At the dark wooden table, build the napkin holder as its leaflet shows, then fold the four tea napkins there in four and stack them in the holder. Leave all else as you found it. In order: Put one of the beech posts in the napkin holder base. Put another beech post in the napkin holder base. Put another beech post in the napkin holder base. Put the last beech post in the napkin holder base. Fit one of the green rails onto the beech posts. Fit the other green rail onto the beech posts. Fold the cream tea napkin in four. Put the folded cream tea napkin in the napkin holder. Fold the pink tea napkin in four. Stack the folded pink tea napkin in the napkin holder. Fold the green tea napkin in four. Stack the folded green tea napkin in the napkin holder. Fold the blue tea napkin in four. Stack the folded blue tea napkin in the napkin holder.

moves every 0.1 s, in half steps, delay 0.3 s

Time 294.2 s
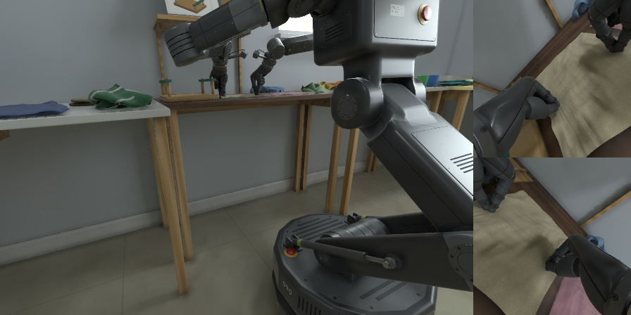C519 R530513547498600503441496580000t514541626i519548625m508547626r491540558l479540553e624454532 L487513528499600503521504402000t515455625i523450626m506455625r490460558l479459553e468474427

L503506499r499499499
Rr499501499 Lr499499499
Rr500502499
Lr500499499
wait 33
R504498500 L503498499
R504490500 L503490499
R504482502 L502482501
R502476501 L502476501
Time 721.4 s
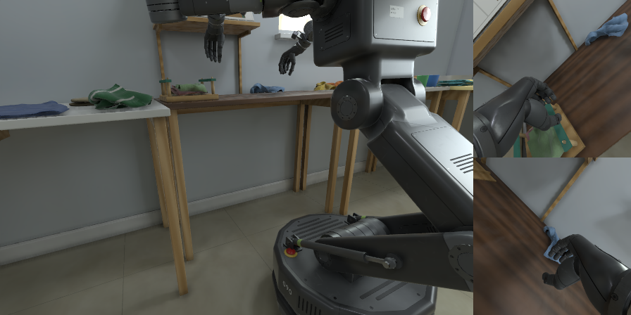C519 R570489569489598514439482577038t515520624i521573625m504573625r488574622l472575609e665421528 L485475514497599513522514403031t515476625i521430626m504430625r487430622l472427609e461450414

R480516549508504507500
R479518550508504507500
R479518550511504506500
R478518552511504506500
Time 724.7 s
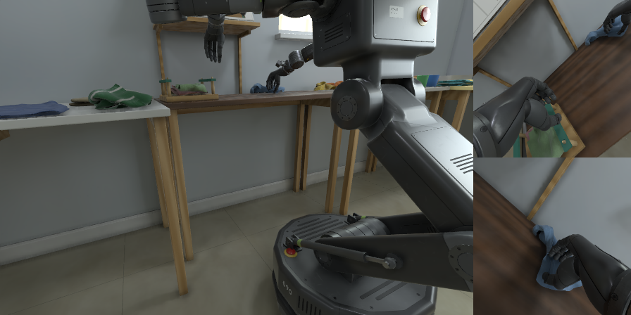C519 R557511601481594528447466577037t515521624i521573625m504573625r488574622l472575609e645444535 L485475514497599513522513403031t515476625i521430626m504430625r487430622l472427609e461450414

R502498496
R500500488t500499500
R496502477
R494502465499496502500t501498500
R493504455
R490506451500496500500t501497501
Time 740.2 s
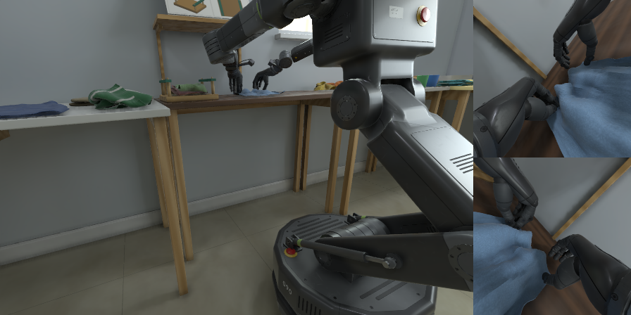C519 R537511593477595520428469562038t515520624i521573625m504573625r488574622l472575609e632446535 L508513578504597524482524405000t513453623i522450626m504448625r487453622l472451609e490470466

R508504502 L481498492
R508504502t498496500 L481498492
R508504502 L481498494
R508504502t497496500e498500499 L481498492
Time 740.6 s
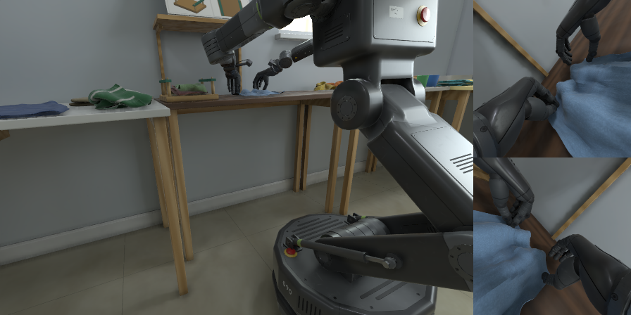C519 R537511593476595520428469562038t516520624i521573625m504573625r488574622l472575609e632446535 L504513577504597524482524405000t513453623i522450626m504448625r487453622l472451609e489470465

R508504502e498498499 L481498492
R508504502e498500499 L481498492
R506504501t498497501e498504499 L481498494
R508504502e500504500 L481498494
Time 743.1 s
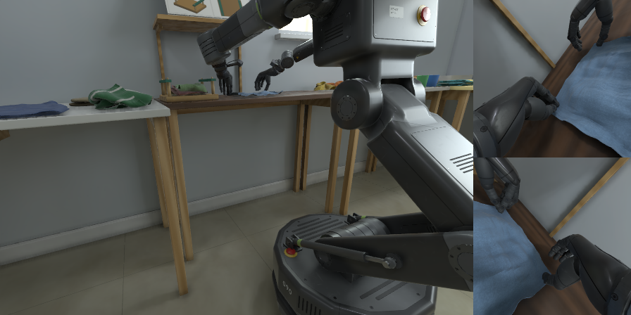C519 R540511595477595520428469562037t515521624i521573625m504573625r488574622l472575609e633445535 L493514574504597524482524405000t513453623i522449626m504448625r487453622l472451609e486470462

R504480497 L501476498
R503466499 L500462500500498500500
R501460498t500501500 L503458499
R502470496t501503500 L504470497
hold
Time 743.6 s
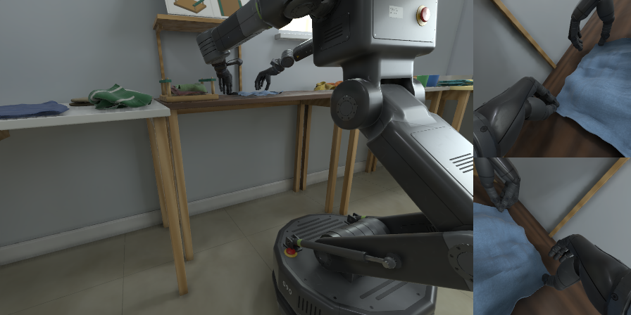C519 R540510595477595520428469562040t514518624i521573625m504573625r488574622l472575609e634445535 L493512574504597524482524405000t513453623i522449626m504448625r487453622l472451609e485470462

hold
L501498498t504486494i498510496m500505498r500496500l500496500
hold
hold
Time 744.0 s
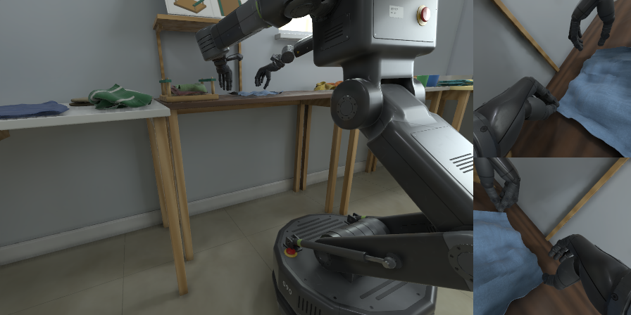C519 R540505595477595520428469562038t515520624i521573625m504573625r488574622l472575609e634441535 L493507574504597524483524405000t513453623i522449626m504448625r487453622l472451609e485467462

Lt503493497i499507497m500503498
Lt502501500i500503499m500501500
L499496497i500502499
Lt501499499m500501500
hold
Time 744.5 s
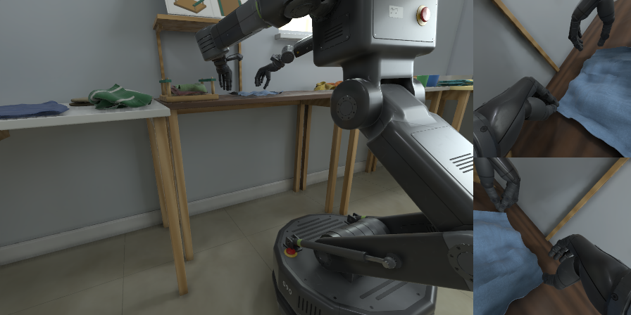C519 R540505595477595520428469562038t515520624i521573625m504573625r488574622l472575609e634441535 L493507574504597524483524405000t513454623i522449626m504448625r487449622l472447609e485467462

hold
hold
R504492484497502496500t500496500i500505500m500505500r500505500l501505500 L508492489497498501500t501501500i500499500m500498500r500498500l500498500
R507486470494506494500 L512484477493494501500t501512501i501489501m500490500r500488501l499491501
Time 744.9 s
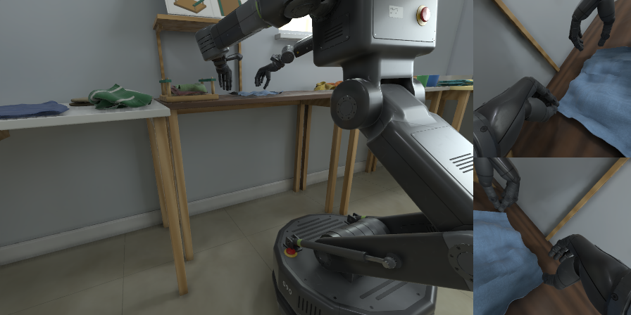C519 R540505595477595520428469562038t515520624i521573625m504573625r488574622l472575609e634441535 L493507574504597524483524405000t513456623i522448626m504448626r487449622l472447609e484467462

R511476451490510490500 L520474463490490501500t501525501i502475502m499477502r500476501l499481501e477476483
R515472440485514485500m500501500r500501500l500501500 L525470454487486502500t500526501i500474501m501483500r501482500l500479500
R519474431483516481500 L530472450484482500500t500518500i498485499m501485499
R523480428482518483500 L530478448481478501500r500493499l501491499
R523490428482518483500e503460490 L533484447479478500500t501502500l501495499
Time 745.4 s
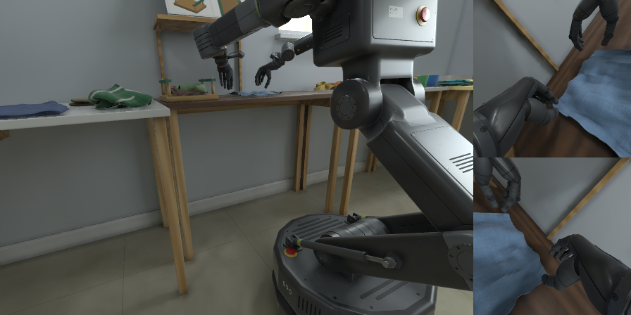C519 R541504591480597517429474565046t515517624i521578625m504578625r488578622l473580609e636438534 L495505571503598520486521403016t514467624i523437627m503437626r487437623l471437611e482465460

R523492433483516486500e496462491 L534486450479478500500i500500499
R518496442484514487500e495474493 L530488457482480499500
R515496456490510490500e496484495 L522492469487486500500
R510498474494506494500 L512494482491492500500
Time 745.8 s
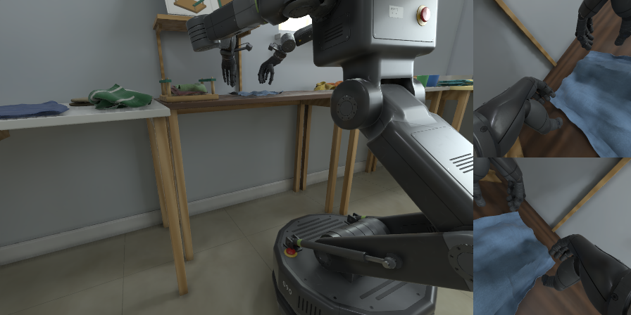C519 R545500578492599508435489575047t515516624i521578625m504578625r488578622l473580609e637430533 L500501561500600510499510400048t514485624i521422626m504422625r488423622l472421610e478461456

hold
hold
hold
hold
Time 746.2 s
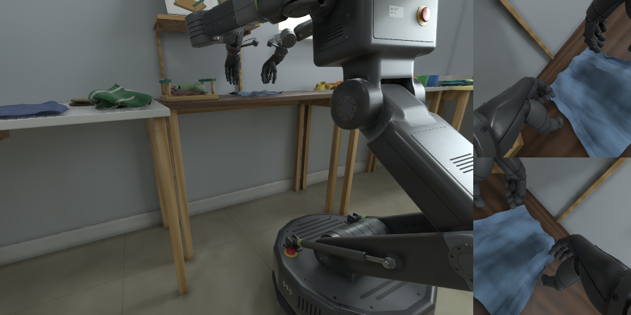C519 R548500569499600501440499580047t515516624i521578625m504578625r488578622l473580609e637425532 L504500554500600500509500400048t515484624i521422625m504422625r487422622l473420609e478458456

R501496498
hold
R500494500
hold
R501496498
hold
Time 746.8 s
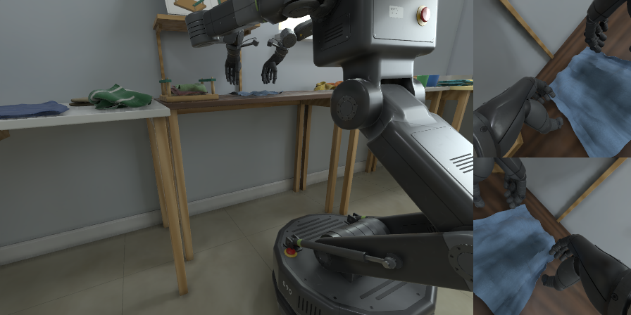C519 R549500569500600500440499580047t515516624i521578625m504578625r488578622l473580609e637425532 L504500554500600500509500400048t515484624i521422625m504422625r487422622l473420609e478458456

hold
R501504498 L504502500502502501500
R496510498500498500500 L506508501502504501500
R493520496 L510516503502506501500
R490524497498496499500 L511522506500508500500
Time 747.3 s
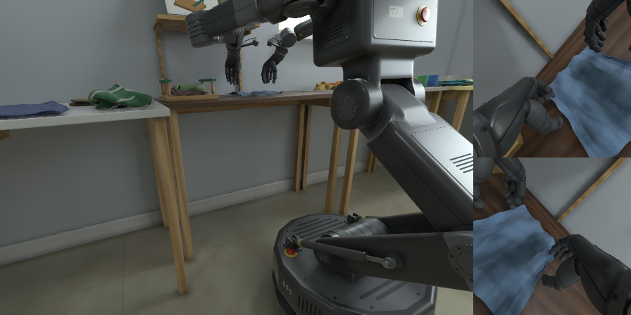C519 R548499569500600500440499580047t515516624i521578625m504578625r488578622l473580609e637425532 L504500554501600500509500400048t515484624i521422625m504422625r487422622l473420609e478458456

R490528497498496499500 L512526507500508500500
R492528498 L512526507499506502500
R496528498500498500500 L509526505
R503528499 L509526505500502500500
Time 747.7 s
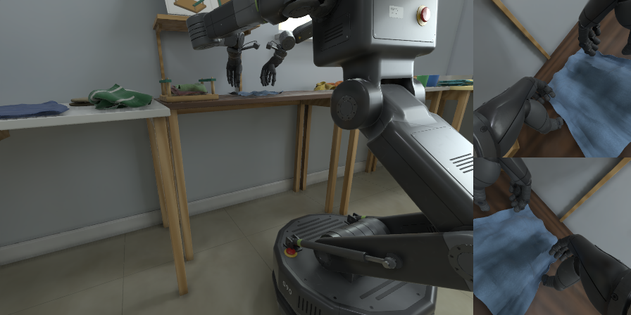C519 R547503568500600500439500579047t515516624i521578625m504578625r488578622l473580609e636427532 L506503555500600500505500400048t515484624i521422625m504422625r487422622l473420609e478460457

R505522503 L504522502
R508516502 L502516501
R506508501
L501502498
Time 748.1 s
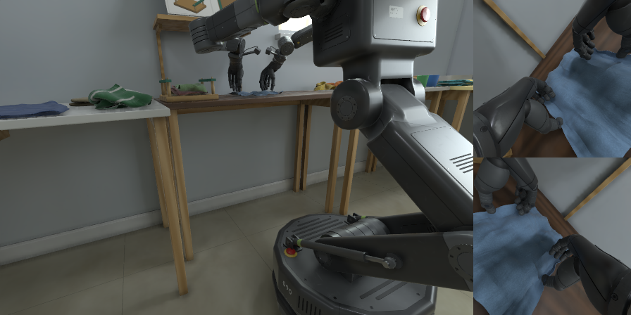C519 R546509568500600499438501578047t515516624i521578625m504578625r488578622l473580609e634431533 L508509556500600500502500400048t515484624i521422625m504422625r487422622l473420609e480462458

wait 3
L501498498
R501504498 L501504498
R501512498 L501512498
R501518498 L501518498
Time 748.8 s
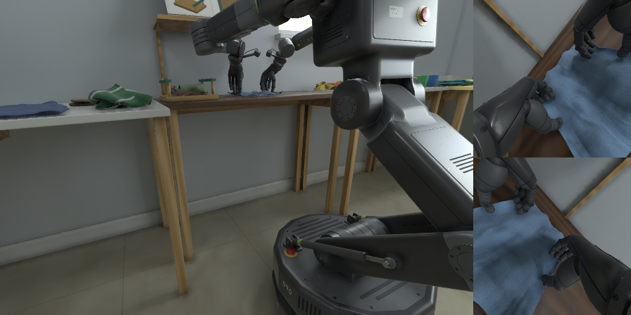C519 R547511569500600499438501578047t515516624i521578625m504578625r488578622l473580609e634432533 L507511557500600500502500400048t515484624i521422625m504422625r487422622l473420609e480464458

R501516498 L500518500
R503512499 L501512498
R503512499 L501512498499500502500
R503510499
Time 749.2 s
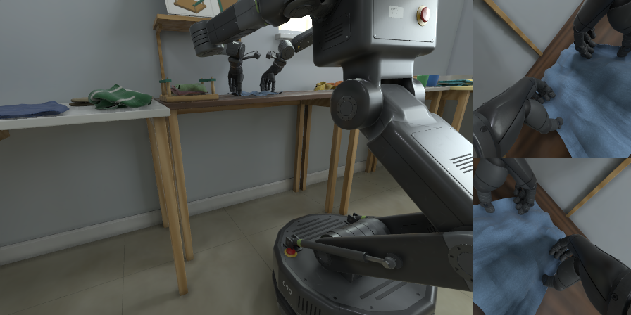C519 R547513569500600499438501578047t515516624i521578625m504578625r488578622l473580609e634433533 L507513557500600500503500400048t515484624i521422625m504422625r487422622l473420609e480465458

L501510498i499500500
Rt501500500
hold
Lt501499500
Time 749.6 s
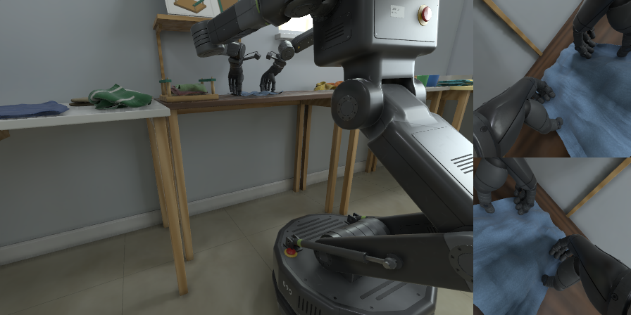C519 R547513569500600500438500578047t515516624i521578625m504577625r488578622l473580609e633434533 L507513557500600500502500400048t514485624i521422625m504422625r487422622l473420609e481465458

R504508497
L499508497i500500501m499500501
hold
Rm500501501
hold
Lm500499500
hold
L499510497500500500500m500498500
Ri499500500
Li501499499m501499500
Lt501499501m501500500
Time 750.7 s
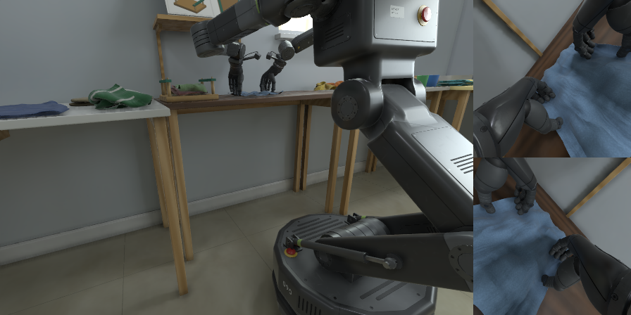C519 R547513569500600500438500578047t515516624i521578625m504577625r488578622l473580609e633434533 L508513557500600501502501400047t515484624i521423626m503423625r487422622l473420609e481465458

Rm500502501 Lm500501500
Ri501500500
hold
L499510497
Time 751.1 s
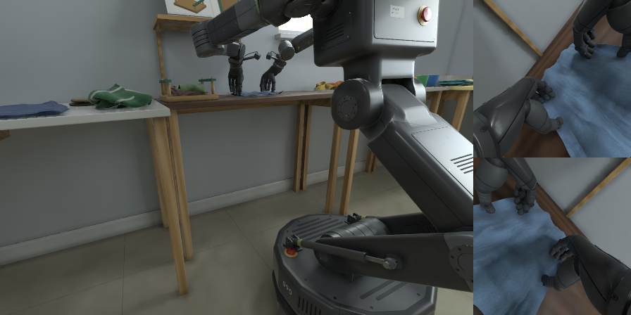C519 R547513569500600500438500578047t515516624i520578625m504577625r488578622l473580609e633434533 L507513557500600501502501400048t515484624i521422625m504422625r487422622l473420609e481465458

Rt501501501 Li499500501
hold
Lt500499500
hold
R501510498t501500500
L499510497500500500500t500499499i500500499
L499510497497500501500
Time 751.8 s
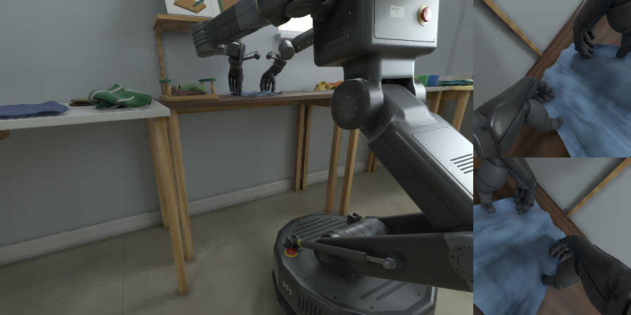C519 R547513569500600500438500578046t515516625i521578625m504578625r488578622l473580609e633434533 L507513557500600500502500400047t515484625i521422626m504422625r487422622l473420609e481465458

hold
R504508497
Rm500503501
Rt502500499 Lt500500501
Li501500501
hold
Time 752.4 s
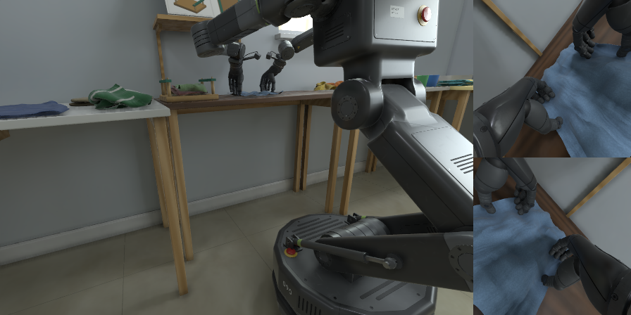C519 R547513569500600500438500578046t515516625i521578625m504577625r488578622l473580609e633434533 L507513557500600500502500400046t515483624i521422625m504423625r487422622l473420609e481465459

Lt500501500
Lm501499501
Rt499500500
Rt499504500i500495500m500496500r500495500l500496500 Lt500495500i500505500m500505500r500505500l500505500
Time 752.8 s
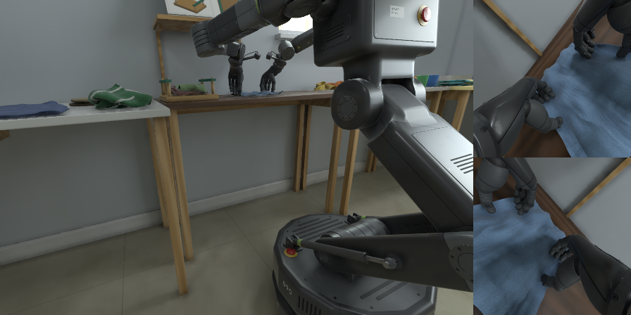C519 R547513569500600500438500578046t516516624i521577625m504577625r488578622l473580609e633434533 L507513557500600500502500400046t515483625i521422626m504423625r487422622l473420609e481465459

R502508496m500495500
R504510497i500495500r500495500l500496500 Li499506500m500505500r500505500l500505500
Rt499504500i500495500m500495500r500495500l500495500 Lt500495500i500506500m500505500r500505500l500505500
R504510497i500495500m500495500r500495500 Li500506500m500505500r500505500l500505500
R504510497499500497500i500495500r500495500l500495500 Lt500495500i500506500m500505500r500505500l500505500
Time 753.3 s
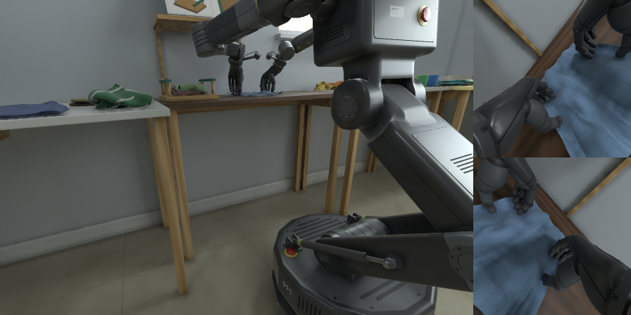C519 R547513569500600500438500578041t515518624i521574625m504574625r488574622l473577609e633434533 L507513557500600500502500400040t515481625i521426626m504427625r487426622l473424609e481465458

Rt500504500i500495500m500495500r500495500l500495500 Lt500495500i500506500m500505500r500505500l500505500
Rt500504500i500495500m500496500r500495500l500495500 Lt500495500i500506500m500505500r500505500l500505500
Rt500504500i500495500m500495500r500495500l500495500 Lt500494500i500507500m500505500r500505500l500505500
Rt500504500i500495500m500495500r500495500l500495500 Lt500494500i500507500m500505500r500505500l500505500
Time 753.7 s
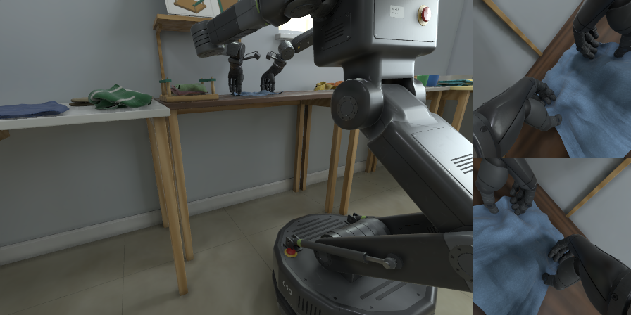C519 R547513569500600500438500578034t515520624i521569625m504569625r488568622l472571609e633434533 L507513557500600500502500400031t515477625i521431626m504433625r487432622l473430609e481465458

Rt500504500i500495500m500495500r500495500l500495500 Lt500494500i500507500m500505500r500505500l500505500
Rt500505500i500494500m500495500r500495500l500495500 Lt500494500i500507500m500505500r500505500l500505500
Rt500505500i500494500m500495500r500494500l500495500 Lt500493500i500508500m500505500r500505500l500505500
Rt500505500i500494500m500495500r500494500l500494500 Lt500493499i500508499m500506499r500505500l500505500
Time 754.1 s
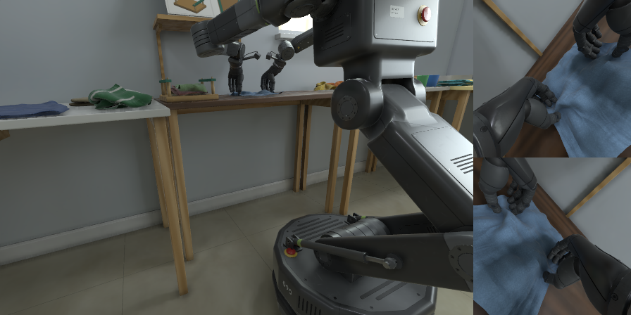C519 R547513569500600500438500578025t515524624i521565626m504562625r488561622l472564609e633434533 L507513557500600500502500400018t515471625i521439626m504439626r487439622l472437609e481465458

Rt500505500i500494500m500495500r500494500l500494500 Lt500493499i500509498m500506499r500506500l500505500
Rt500505500i500494500m500495500r500494500l500494500 Lt500494500i500507498m500505500r500506500l500505500
R505510496t500505500i500494500m500495500r500494500l501494500 Lt500499500m500504500r500506500l500505500
Rt500506500i500493499m500495500l501494500 Li499502500m500505500r500505500l500505500
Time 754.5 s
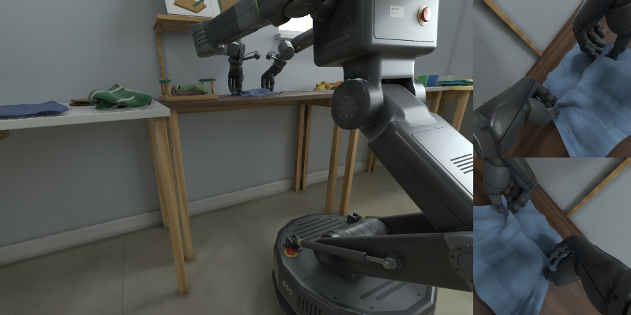C519 R547513569500600500438500578013t515529624i521558626m504556625r488554622l472557609e633434533 L507513557500600500502500400003t515464625i521448626m504446625r487445622l472443609e481465459

Rt500506500i500493498m500495500 Lt500493498i499503499m500502499
Rt500506500m500496500 Lt501484495i499507497m500503498
Rt500503500i500499500m500499500 Lt502476492i499511496m500504497
Rt501511496i499495498m500497498 Lt503474490i498512495m501506497
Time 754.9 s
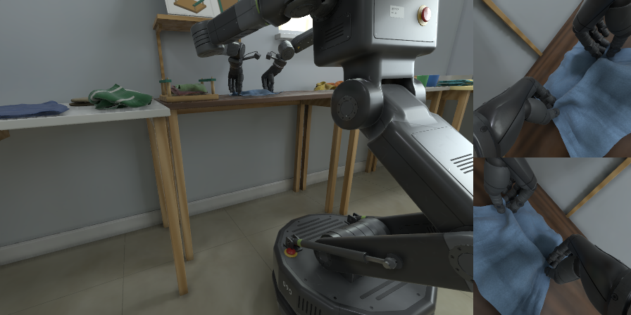C519 R547513569500600500438500578002t515534625i521551626m504550626r488548622l472550610e633434533 L507513557500600500502500400000t515464625i521449626m504450626r487452622l472450609e481465459

Rt502519493i498490496m500494497 Li498513495
Rt503524490i498487494m501493496
R501508498i499487495 Lt503475490
Rm501494497
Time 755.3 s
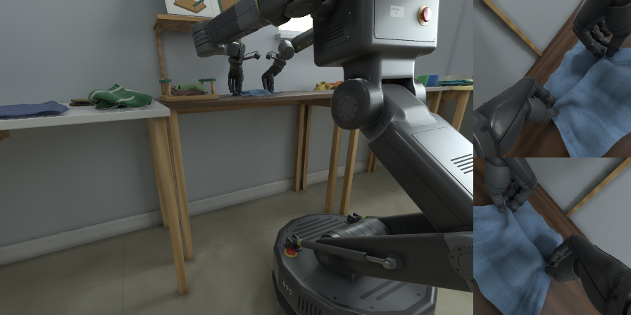C519 R547513569500600500438500578000t515536625i521549625m504548625r488548622l473549609e633434533 L507513557500600500502500400000t515462625i520448626m504448626r487452622l472451609e481465459

Rt503523491
R503510499i496490495
hold
hold
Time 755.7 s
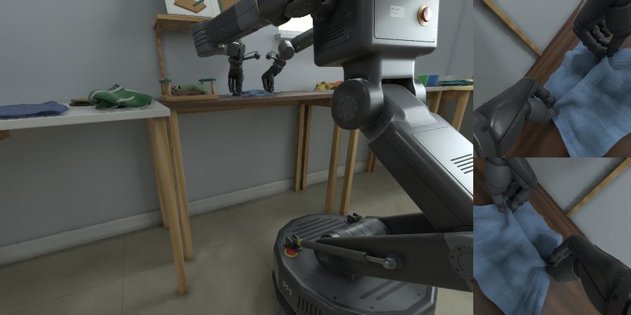C519 R547513569501600500438501578000t515537624i525547625m505548625r488548622l473549609e633434533 L507513557500600500502500400000t515463625i521449626m505448626r487452622l472451609e481465459

Ri496489495
hold
hold
Ri498488495
hold
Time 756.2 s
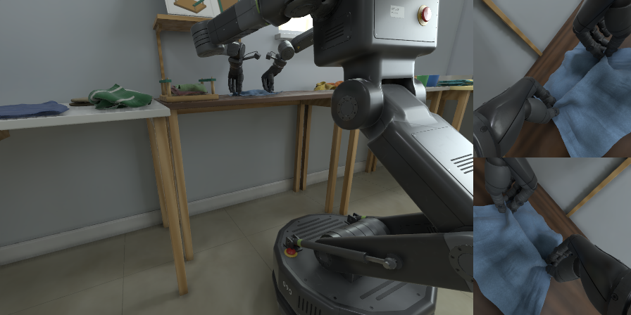C519 R547514569500600500438500578000t514538624i522549625m505548625r488548622l473549609e633434533 L507513557500600500502500400000t515463625i521449626m505448626r487452622l472451609e481465459

hold
hold
R504508497
hold
R504510497
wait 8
R504502497 L499502497
R505492498 L497494496
R505482498 L497482496
R505470498m500493497 L497470496
R504458497 L500456496
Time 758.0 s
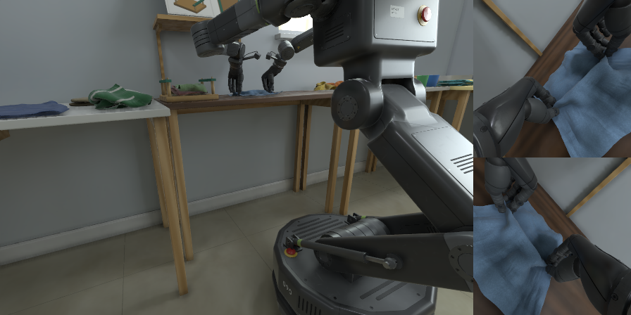C519 R547513569501600500438500578000t514538624i522549625m505548625r488548622l473549609e633434533 L507513557500600499502499400000t515463625i521449626m505448626r487452622l472451609e481465459

R505452498 L500452496
R504448500t503522491 L497448496
R504450500 L496448498
R504462500 L498460499
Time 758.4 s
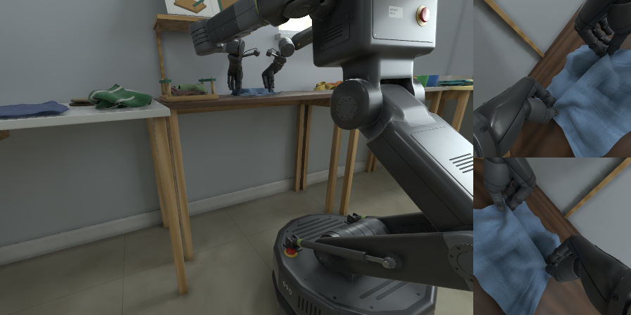C519 R547509569501600500438501578000t514538624i522549625m504548626r488548622l473549609e635431533 L507509557500600499502499400000t515462625i521448626m505448626r487452622l472451609e480463458

hold
Ri497487494
hold
hold
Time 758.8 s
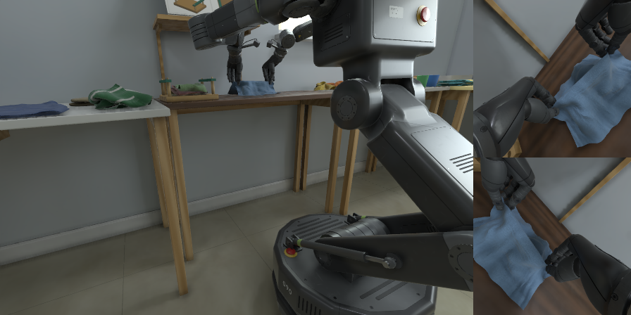C519 R548500569501600500438500578000t514539624i523549625m504548626r488548622l473549609e636427532 L507500556500600499502499400000t515462625i521448626m505448626r487452622l472451609e480459458

R500494500502500501500 L496492498503498499500
R497484501504502505500 L493484496506498501500
R493472501510502507500 L489472496511498501500
R490464501511502508500 L487464495515498501500
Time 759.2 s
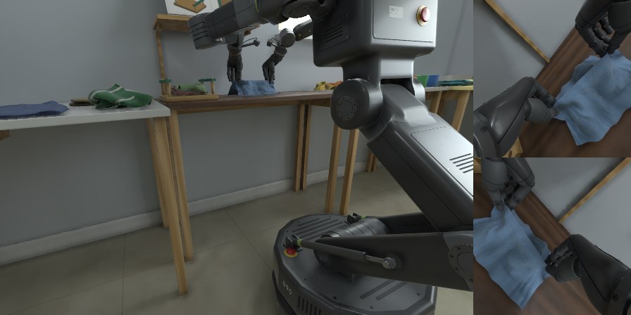C519 R548500569501600500438501578000t514539624i523549625m504548626r488548622l473549609e637427532 L507499556500600499502499400000t515462625i521448626m505448626r487452622l472451609e480459459

R485460503513502509500 L483460498516498500500
R482460504512502511500 L481462497516496500500e484490480
R478464506514502512500 L479464497516496500500
R477464508515502510500 L476466498518494501500
